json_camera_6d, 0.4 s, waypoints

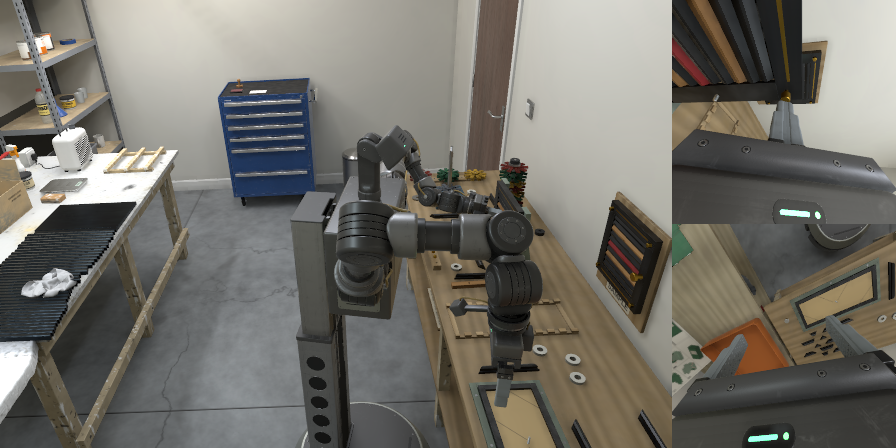R 301 278 943, 5 87 49, 22 -49 84, 110. L 622 -30 1872, 93 25 -27, -5 -65 -76, 0. Base. Camera 2001, -5 -87 -49
{"right": {"position": [0.301, 0.278, 0.943], "rotation": [-0.975, -0.066, 0.212, 0.217, -0.493, 0.843], "gripper": 0.110}, "left": {"position": [0.622, -0.030, 1.872], "rotation": [0.368, -0.717, 0.592, -0.047, -0.651, -0.758], "gripper": 0.000}, "base": [0.000, 0.000, 0.000]}

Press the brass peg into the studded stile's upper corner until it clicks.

{"right": {"position": [0.301, 0.278, 0.943], "rotation": [-0.975, -0.066, 0.212, 0.217, -0.493, 0.843], "gripper": 0.110}, "left": {"position": [0.631, -0.030, 1.872], "rotation": [0.369, -0.716, 0.593, -0.047, -0.651, -0.758], "gripper": 0.000}, "base": [0.000, 0.000, 0.000]}
